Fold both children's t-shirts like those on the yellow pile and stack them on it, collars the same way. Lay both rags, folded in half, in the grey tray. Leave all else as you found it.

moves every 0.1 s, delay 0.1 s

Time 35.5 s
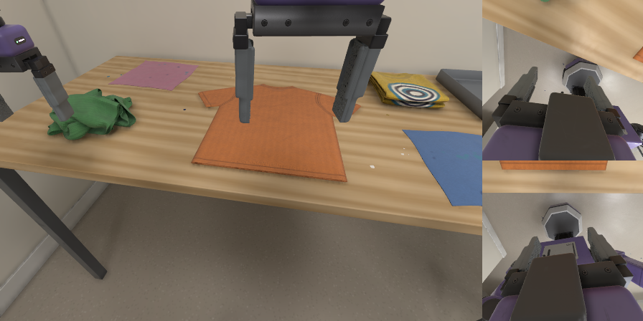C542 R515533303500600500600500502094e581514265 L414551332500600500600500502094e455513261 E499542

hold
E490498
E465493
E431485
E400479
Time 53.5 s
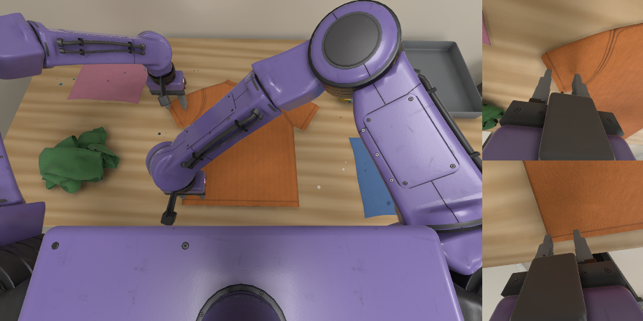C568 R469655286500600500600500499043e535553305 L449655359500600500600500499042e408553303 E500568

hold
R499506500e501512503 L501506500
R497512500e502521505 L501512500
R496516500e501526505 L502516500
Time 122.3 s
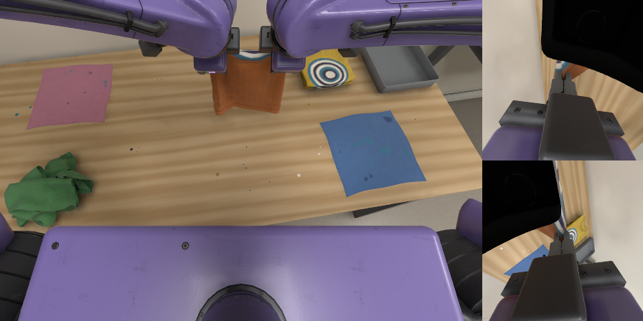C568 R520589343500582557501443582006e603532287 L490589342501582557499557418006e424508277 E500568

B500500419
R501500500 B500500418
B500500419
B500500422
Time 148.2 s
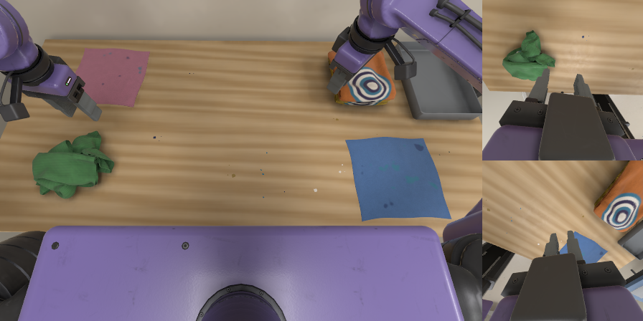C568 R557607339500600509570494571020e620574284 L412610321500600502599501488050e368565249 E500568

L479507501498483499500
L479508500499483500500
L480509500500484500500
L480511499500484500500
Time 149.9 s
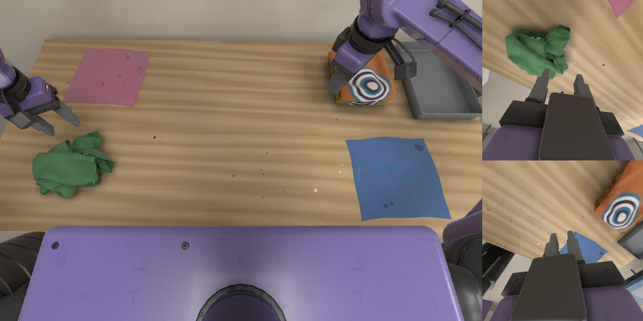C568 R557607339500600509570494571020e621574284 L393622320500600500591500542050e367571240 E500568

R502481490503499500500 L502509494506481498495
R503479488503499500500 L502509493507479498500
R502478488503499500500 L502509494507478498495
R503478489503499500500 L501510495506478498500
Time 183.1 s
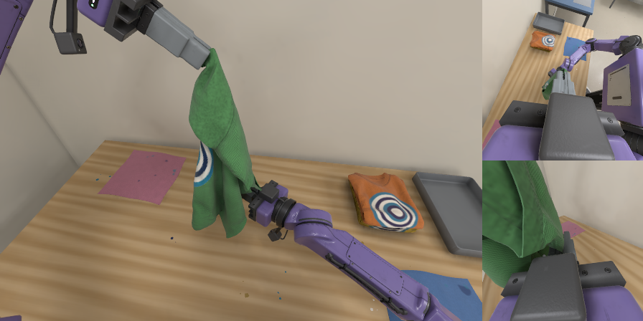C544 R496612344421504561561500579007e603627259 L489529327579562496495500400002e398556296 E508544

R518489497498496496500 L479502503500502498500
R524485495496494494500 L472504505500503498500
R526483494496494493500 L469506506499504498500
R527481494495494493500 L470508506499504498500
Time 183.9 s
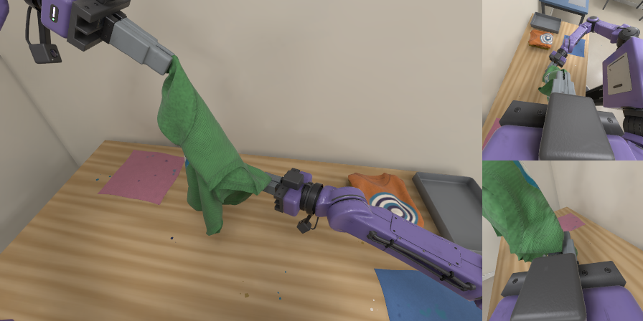C544 R509603342416518552553499585007e623596262 L474533330581558491489500401002e390561290 E508544

R521474492495493494500 L478516504500503497500
R520473492495493493500 L480518504499503496500
R520471492495494493500 L480521504499501495500
R521469491496494492500 L481526504499501495500
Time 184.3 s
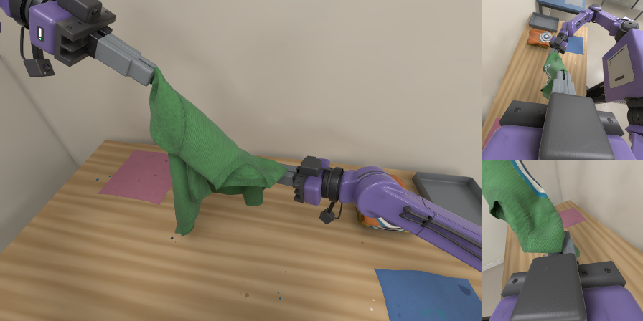C544 R517595339415527545547500588007e626589259 L466538331583555488486500401002e385566286 E508544

R521466490496495492500 L481531504499500495500
R520465489496495491500 L482536504499500494500
R519463490496495491500e502482500 L483539504499500494500
R517463490496495491500 L485541503499500494500
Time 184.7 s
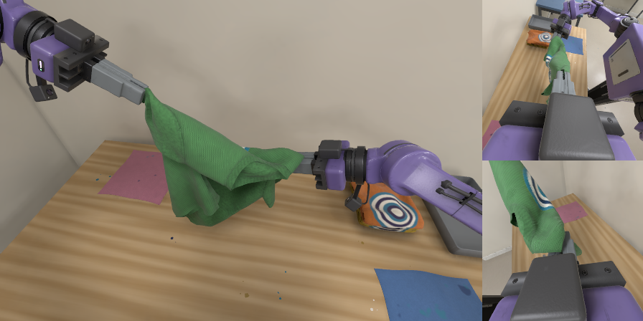C544 R523584336415537539542500591007e628582258 L461548333586550488486500401002e380571279 E508544

R515463491496494492500 L487542503499500494500
R512464491496494492500 L490542503499500494500
R508465492496495492500 L493542502499500494500
R504468494497496492500 L498541501499500494500
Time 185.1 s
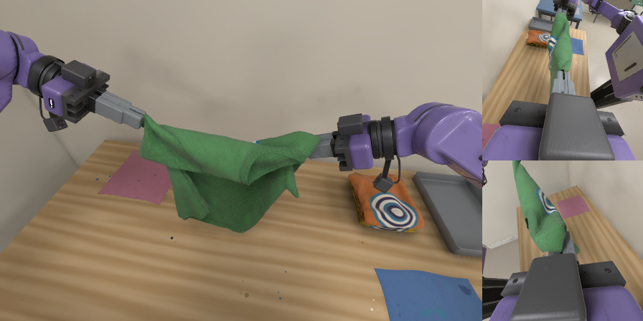C544 R528573334417545533537500593007e628578259 L457560334589544487486500401002e376574273 E508544

R501469495498497493500 L503541500499500494500
R500471495498497495500e492485512 L508540500499500494500
R499471495498498495500e491486513 L514540499499500494500
R500472496498498495500e491485512 L520540498499500494500
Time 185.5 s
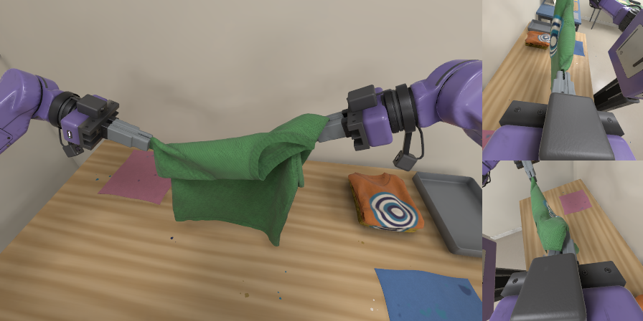C544 R529562332420553528533500595007e625570263 L458575334592537487486499401002e374577267 E508544

R499473496499498495500 L525541497499500494500
R499474496499498495500 L530542497499500494500
R498474496499498495500 L534542496499500494500
R498474496498498496500 L539542495499500494500
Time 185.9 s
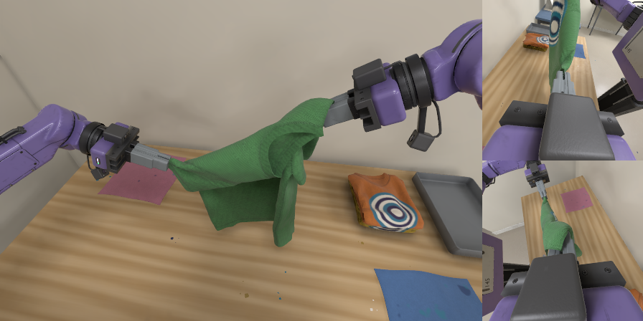C544 R528554330423558525530500595007e622565267 L466589333594530486486499401002e374580268 E508544

R498475497498498496500 L544542494500500494500e507518513
R497476497498498495500 L548543494500499494500e511522518
R497478497499498495500 L548541493500500495500
R497484498 L536529495499500496500
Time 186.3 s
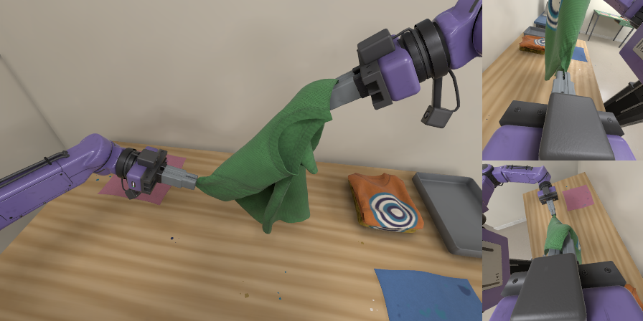C544 R528546329425563522528500596007e618559270 L480602332596524486486500401002e377586273 E508544

L520516497
hold
hold
hold
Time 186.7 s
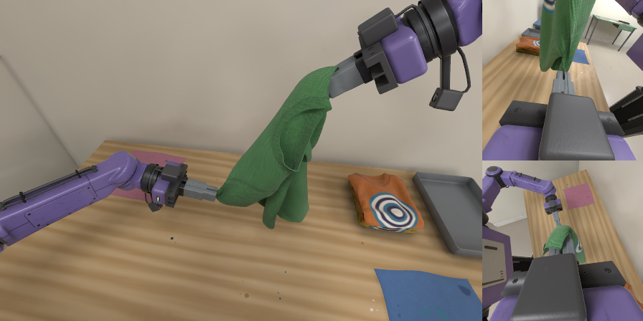C544 R527543329426564521528500596007e616557270 L487608331597521486486499401002e379588276 E508544

hold
hold
hold
hold
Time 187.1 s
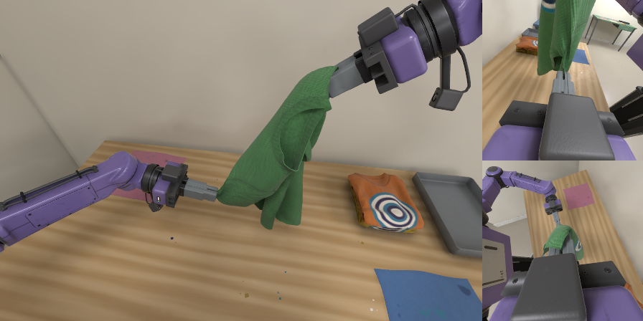C544 R527543329426564521528500596007e616557270 L487608331597521486486499401002e379588276 E508544

hold
hold
hold
hold
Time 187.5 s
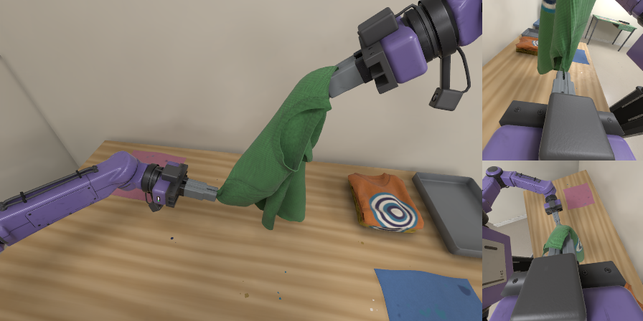C544 R527543329426564521528500596007e616557270 L487608331597521486486499401002e379588276 E508544

hold
L507505498500500499500
L514510497500500498500
L521514496500500497500
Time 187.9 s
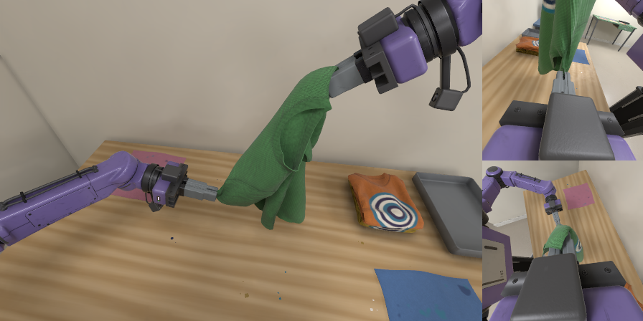C544 R527543329426564521528500596007e617557270 L488609331597521486486499401002e379589277 E508544

L523515497499499496500
L523516497499500496500
L521515497500500496500
L515511497500500497500
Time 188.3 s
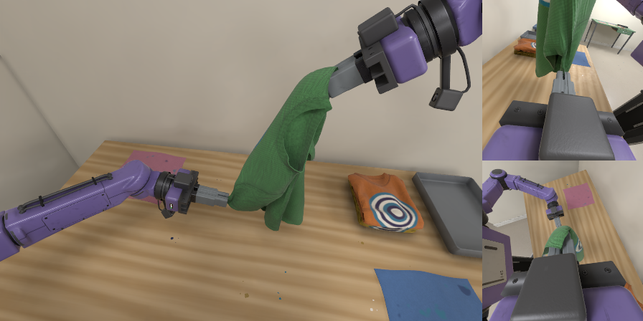C544 R527543329426564521528500596007e616557270 L495613330598516486486499401002e382593280 E508544

hold
hold
hold
hold
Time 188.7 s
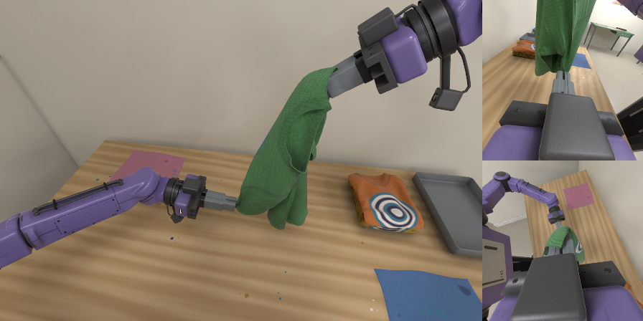C544 R527543329426564521528500596007e616557270 L498615329598514486486500401002e383595280 E508544

hold
hold
L500500500500500500540
L500500500500500500540
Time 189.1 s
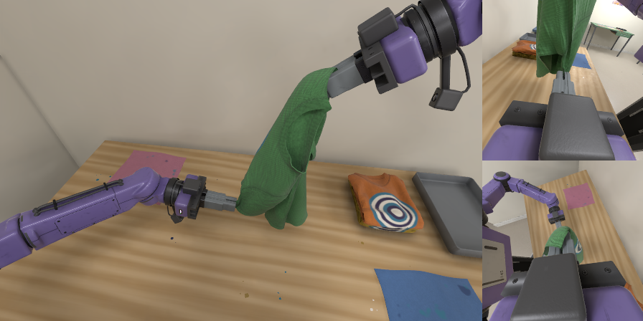C544 R527543329426564521528500596007e616557270 L498616329598514486486500401002e383595280 E508544

L500500500500500500540
L500500500500500500515
hold
hold
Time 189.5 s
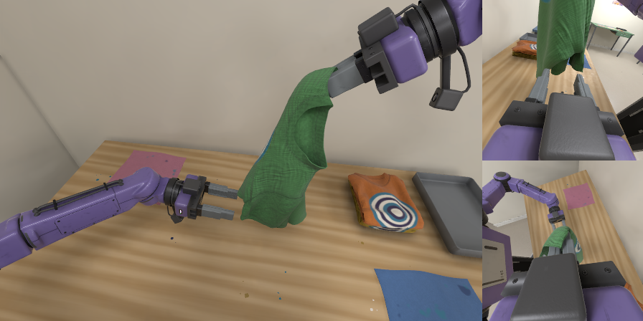C544 R527543329426564521528500596007e616557270 L498616329598514486486500401050e383595280 E508544

L498498499
L493495498
L489491497
L485489497
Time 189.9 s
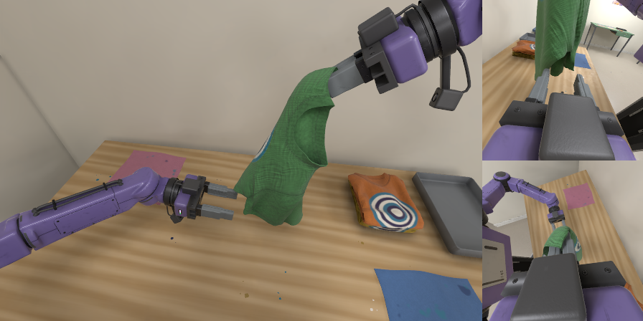C544 R527543329426564521528500596007e616557270 L497615329598514486486500401050e382594279 E508544

L484488496
L484488496
L484488496
L484488497
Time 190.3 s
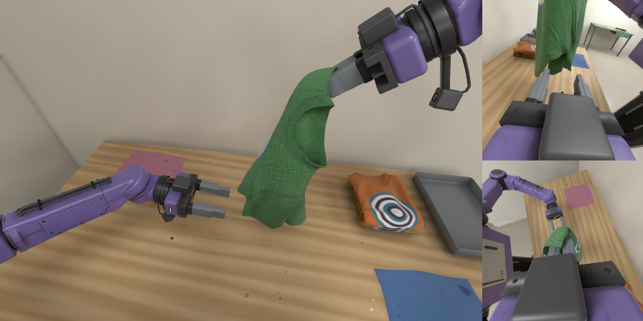C544 R527543329426564521527500596007e616557270 L492611328598514486486500401050e379591276 E508544

L486490497
L491493498
hold
hold
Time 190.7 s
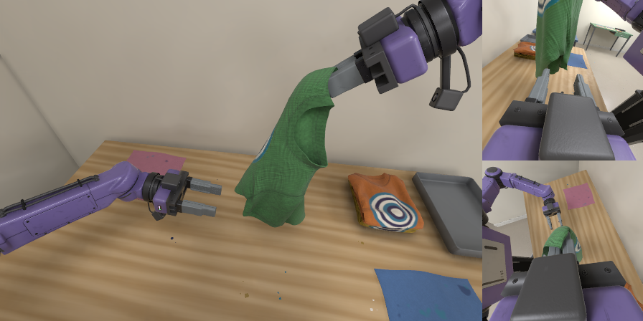C544 R527543329426564521528500596007e617557270 L488608327598514486486500401050e377588273 E508544

hold
hold
hold
hold
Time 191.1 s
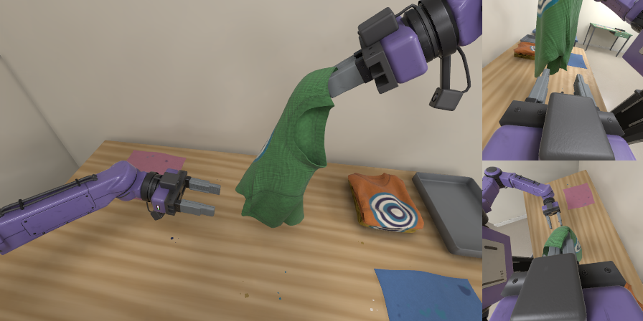C544 R527543329426564521528500596007e616557270 L487608327598514486486500401050e377588273 E508544

hold
hold
hold
hold
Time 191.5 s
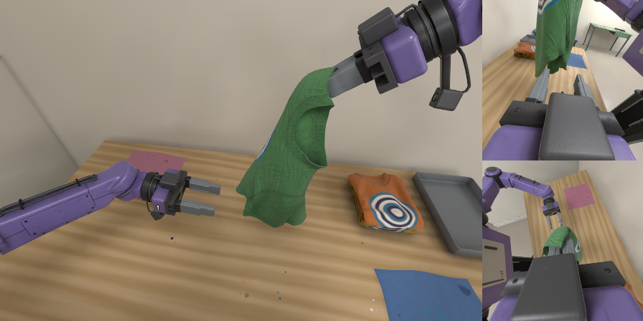C544 R527543329426564521528500596007e616557270 L487608327598514486486500401050e377588273 E508544

hold
hold
hold
hold
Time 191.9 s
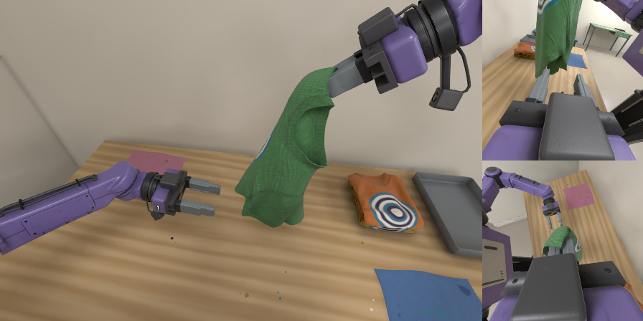C544 R527543329426564521528500596007e616557270 L488608327598514486486500401050e377588273 E508544

hold
hold
hold
hold
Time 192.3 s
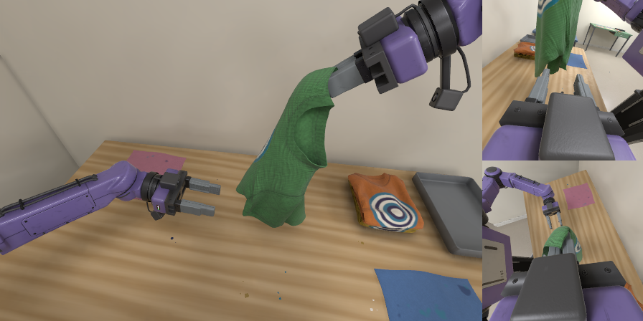C544 R527543329426564521528500596007e616557270 L488608327598514486486500401050e377588273 E508544

hold
hold
hold
hold
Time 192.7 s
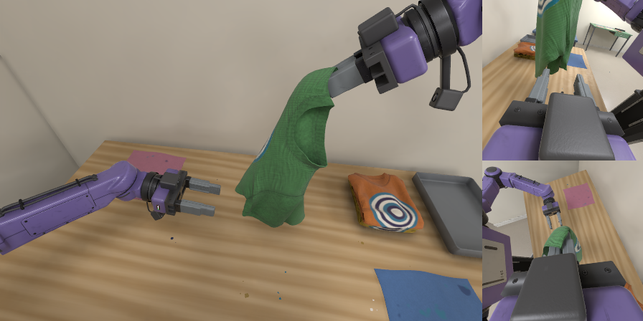C544 R527543329426564521528500596007e616557270 L488608327598514486486500401050e377588273 E508544

hold
R501500500502501499500
R503500501504503498500
R504500502507505498500
R506500502508506497500
R506500502509507496500
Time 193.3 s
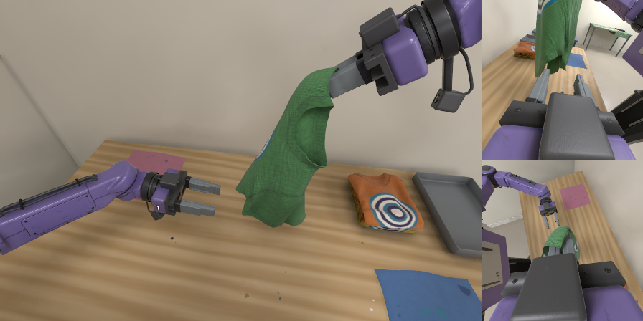C544 R528543330428564527531495595007e617557269 L488608327598514486486500401050e377588273 E508544

R507500502509507495500
R507500503510508495500e505500493
R507500503510508494500
R508500503510509493500
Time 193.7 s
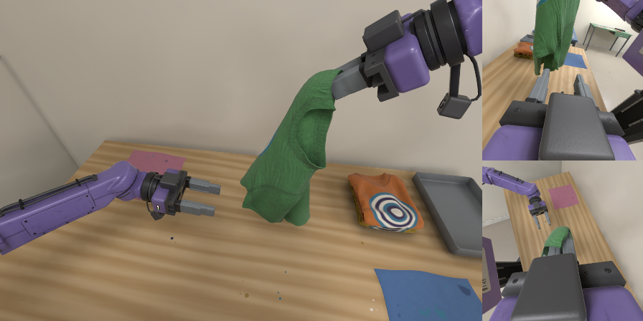C544 R530543331434565539538484591007e619556266 L488608327598514486486500401050e377588273 E508544

R509500503510510492500
R509500503511510491500
R509500503511510490500
R509499503510511488500
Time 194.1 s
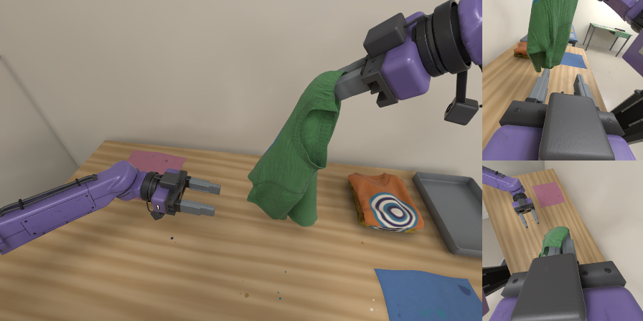C544 R533543332447565555546468583007e621554263 L487608327598514486486500401050e377588273 E508544

R509500504509511487500
R510499504509512487500
R510500504508512486500
R510500504507512485500e493486501
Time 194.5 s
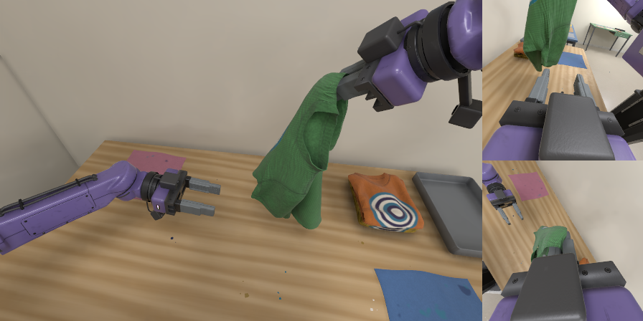C544 R536543333464565567550453573007e620550262 L488608327598514486486500401050e377588273 E508544

R510500504506512484500e490485504
R511500505505512484500
R511500505504512483500
R511500504503513483500
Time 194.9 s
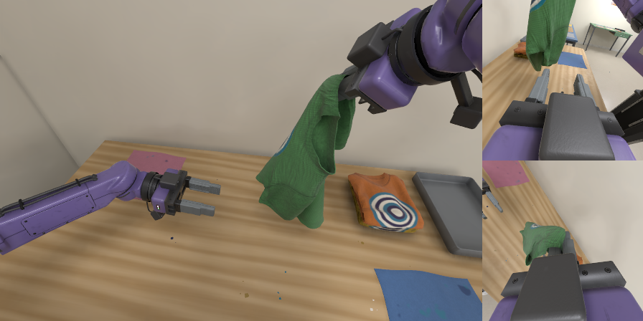C544 R540544335485565574549440563007e617545263 L488608327598514486486500401050e377588273 E508544

R511500504502513482500
R511500504500513482500
R510500504499512483500
R510500504498512483500
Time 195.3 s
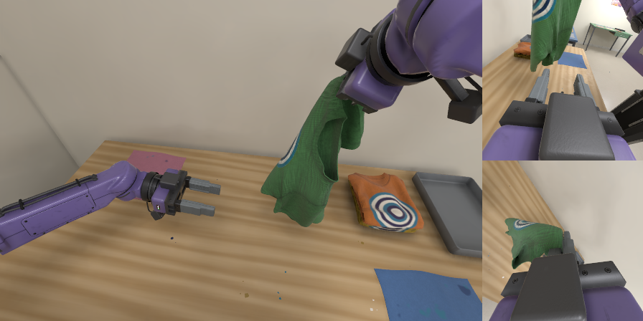C544 R542544336505565576545431556007e612540264 L488608327598514486486500401050e377588273 E508544

R510500504497512484500e477480505
R511499504495512484500
R510500504494512485500
R510499504493511486500
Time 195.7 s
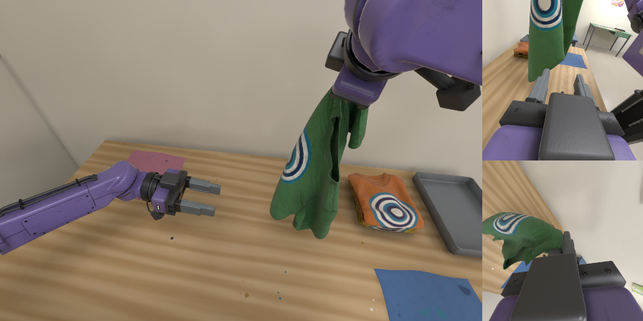C544 R546544338529565570539425554007e603531265 L488608327598514486486500401050e377588273 E508544

R509500503493511486500
R509500503492510488500
R509500503492510489500
R508500503492509490500
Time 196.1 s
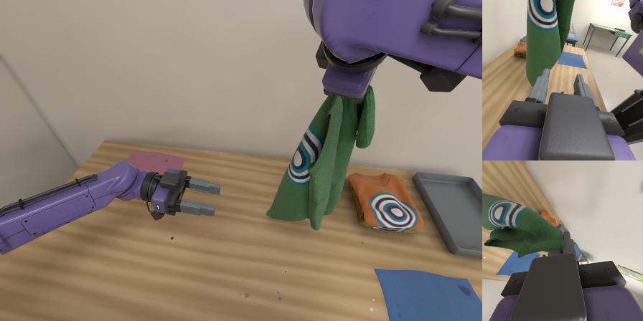C544 R549544339546566560535425556007e595526266 L488608327598514486486500401050e377588273 E508544

R508500503492509490500
R507500503492509491500
R507500503492508492500
R507500503492507494500
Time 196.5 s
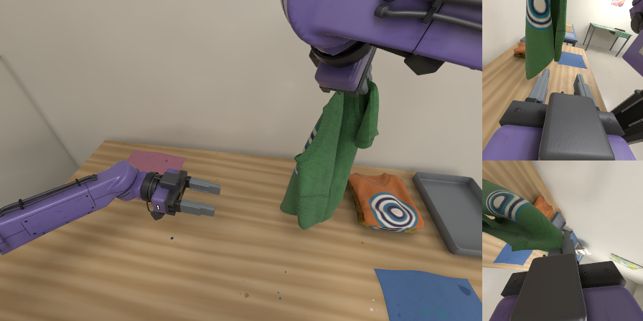C544 R552544340558565549533426559007e588522266 L488608327598514486486500401050e377588273 E508544

R506500502492507494500
R506500502493506495500
R505499501494506496500
R503500501495504497500
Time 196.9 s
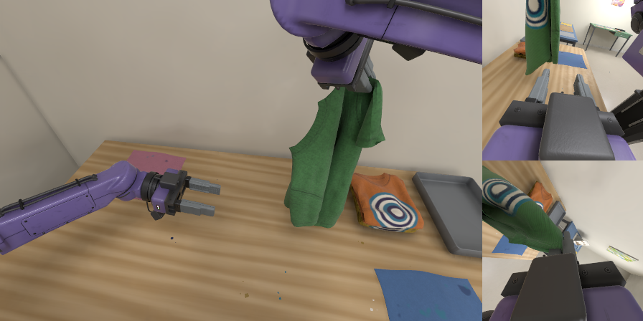C544 R554544341565565539533430563007e582520266 L488608327598514486486500401050e377588273 E508544

hold
R501500500
R501500500500500500500
hold
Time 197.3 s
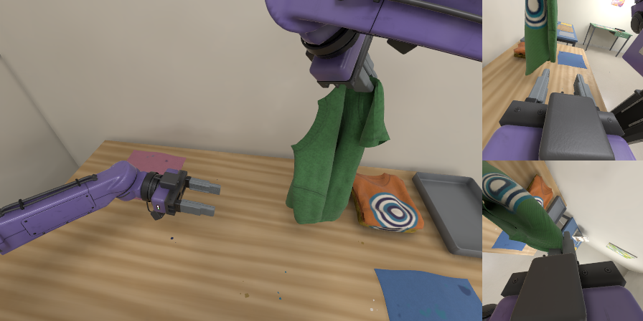C544 R554544341567565535533431564007e580519267 L488608327598514486486500401050e377588273 E508544

hold
hold
hold
hold
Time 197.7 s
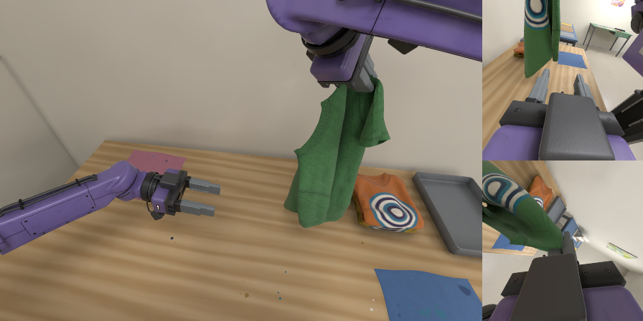C544 R554544341567565536533431564007e580519267 L488608327598514486486500401050e377588273 E508544

hold
hold
hold
hold
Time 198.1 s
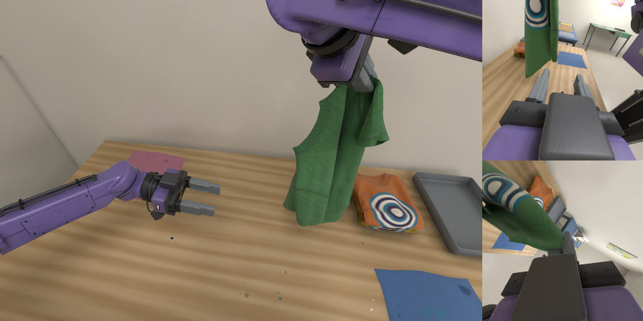C544 R554544341567565536533431564007e580519267 L488608327598514486486500401050e377588273 E508544

hold
hold
hold
hold
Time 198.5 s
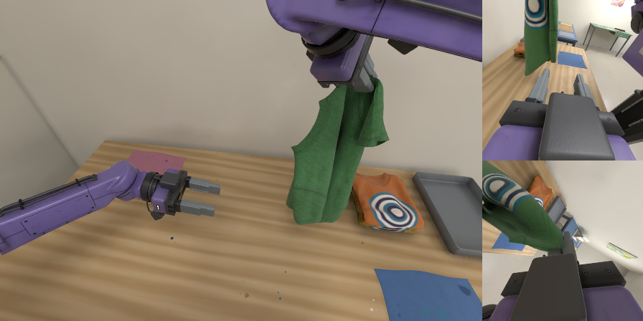C544 R554544341567565536533431564007e580519267 L488608327598514486486500401050e377588273 E508544

hold
hold
hold
hold
